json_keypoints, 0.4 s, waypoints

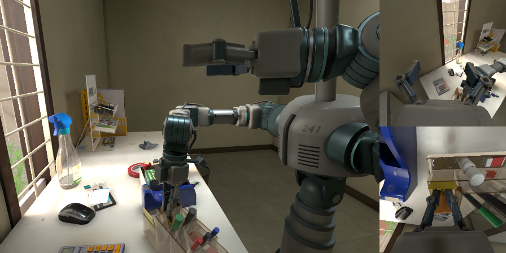R 525 21 73, 10 4 -99, -40 92 0, 12. L 512 189 442, 81 -58 -7, -58 -81 -11, 96. Base. Camera 598 492 429, -24 -93 -26, -97 24 3
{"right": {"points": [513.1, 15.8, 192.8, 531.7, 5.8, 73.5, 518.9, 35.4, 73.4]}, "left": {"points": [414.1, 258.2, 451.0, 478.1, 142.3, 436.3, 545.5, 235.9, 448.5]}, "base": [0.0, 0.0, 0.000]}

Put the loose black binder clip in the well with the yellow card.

{"right": {"points": [514.2, 16.5, 170.1, 530.6, 12.2, 50.9, 522.6, 30.6, 50.8]}, "left": {"points": [414.0, 258.5, 451.1, 478.0, 142.5, 436.3, 545.3, 236.1, 448.7]}, "base": [0.0, 0.1, 0.000]}
